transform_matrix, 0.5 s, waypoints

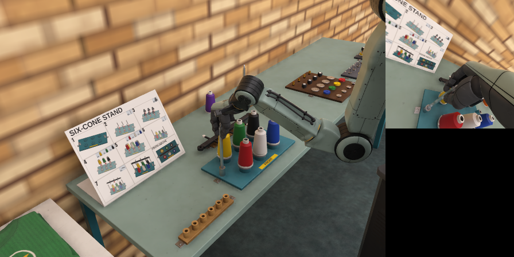R 415 312 1024, 9 0 -100, 100 4 9, 1, tips 20 46 148, 31 68 150, 8 63 149, -13 51 67. Base. Camera -510 750 1667, 81 -29 -52, -37 -93 -7
matrix: -0.042 0.995 0.088 0.415 0.999 0.042 0.001 0.312 -0.002 0.088 -0.996 1.024; gripper: 0.001; thumb: 0.020 0.046 0.148; index: 0.031 0.068 0.150; middle: 0.008 0.063 0.149; ring: -0.013 0.051 0.067
base: 0.000 0.000 0.000

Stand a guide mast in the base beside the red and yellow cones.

matrix: -0.043 0.995 0.088 0.414 0.999 0.043 0.002 0.312 -0.002 0.088 -0.996 1.045; gripper: 0.014; thumb: 0.020 0.038 0.148; index: 0.031 0.076 0.150; middle: 0.008 0.074 0.149; ring: -0.013 0.050 0.070
